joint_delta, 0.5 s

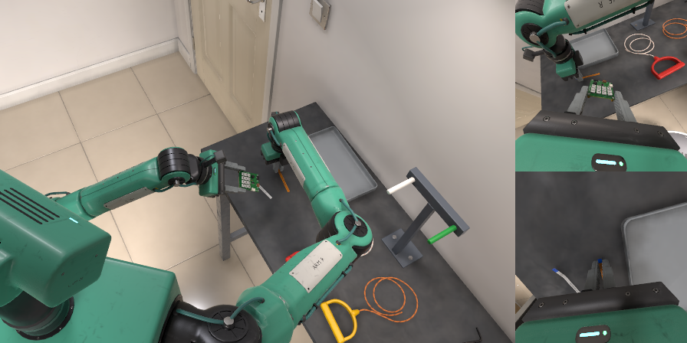R joints 62 31 -71 67 -114 85 -1, 708 -254 17, 0 0 -100, 57 -82 0, 7. L joints 39 6 -55 105 -147 68 -15, 550 -167 160, 39 -68 -63, -92 -24 -31, 49. Torso joints 730. Camera -52 -297 1159, 54 8 -84, 21 -98 5

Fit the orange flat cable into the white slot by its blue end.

R534542530587553570537493 L500500500501499501500490
